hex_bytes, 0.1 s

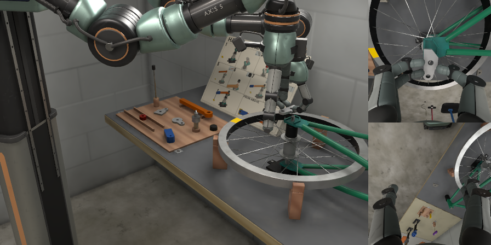R 163 302 678, 0 100 0, 32 0 95, 126, tips 0 -75 146, 12 74 147, -12 74 147. L 283 453 996, 1 100 0, 59 0 -81, 20, tips 0 20 130, 12 -16 131, -12 -17 131. Base. Camera 1461, -1 44 90, 100 2 0

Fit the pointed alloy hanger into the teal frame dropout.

8008008008008008000008008008008008008008008008008237FF83B800800800F4E800800800800800800800800800800800800
